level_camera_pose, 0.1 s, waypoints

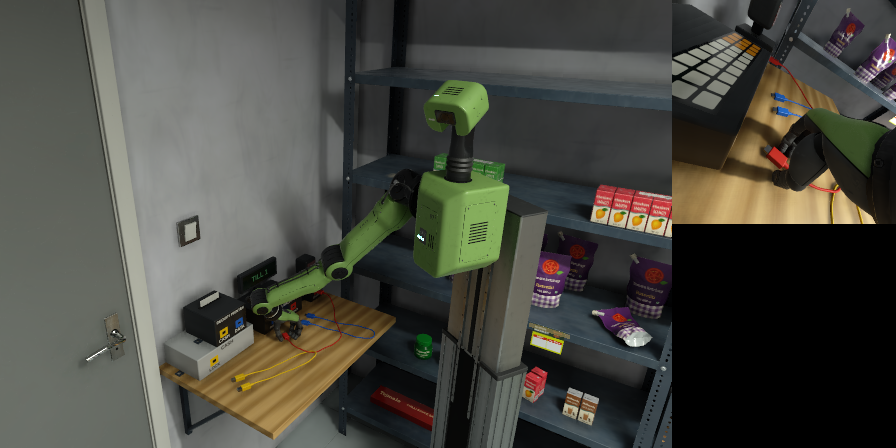R -166 1042 1501, -1 100 4, 76 -2 65, 28, tips 14 25 124, 21 68 125, 4 68 125, -13 67 122. Base. Camera 1057, 0 38 93, 100 -1 0
R458760625499600504576498565028t500500500i500500500m500500500r500500500 B500500500

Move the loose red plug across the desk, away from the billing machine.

R459761626499600506576497565024t501503500i500497500m500497500r500496500
